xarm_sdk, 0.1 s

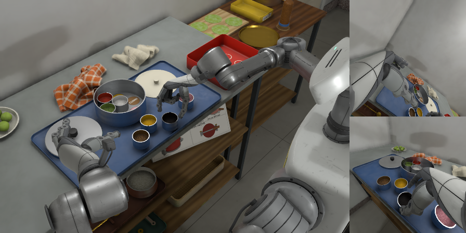R 572 -80 73, -9 49 -87, 98 18 0, 40, tips 12 12 134, 16 89 135, 7 47 80, -11 43 71. L 536 294 326, 39 -87 -30, -91 -41 1, 104, tips 9 10 133, 25 -112 135, 6 -113 135, -11 -113 131. Base. Camera 26 688 966, 41 -59 -70, -82 -57 1
right.set_servo_cartesian([572.5, -80.3, 73.5, 179.9, -29.9, 100.3])
right.set_gripper_position(324)
right.move_thumb(12.3, 12.4, 133.8)
right.move_index(16.0, 89.0, 135.4)
right.move_middle(6.8, 47.3, 80.1)
right.move_ring(-10.7, 43.4, 70.9)
left.set_servo_cartesian([535.6, 294.5, 325.6, 177.2, -72.7, -63.2])
left.set_gripper_position(850)
left.move_thumb(8.8, 9.9, 133.1)
left.move_index(24.9, -112.5, 134.8)
left.move_middle(6.5, -112.5, 135.3)
left.move_ring(-11.4, -113.2, 131.3)
base.move(0.0, 0.0, 0.0)

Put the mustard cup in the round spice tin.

right.set_servo_cartesian([572.9, -79.8, 63.7, 179.9, -29.9, 100.3])
right.set_gripper_position(351)
right.move_thumb(11.3, 10.4, 133.8)
right.move_index(16.0, 92.0, 135.4)
right.move_middle(6.8, 47.4, 80.0)
right.move_ring(-10.7, 43.9, 70.5)
left.set_servo_cartesian([535.8, 294.5, 325.5, 177.4, -72.7, -63.4])
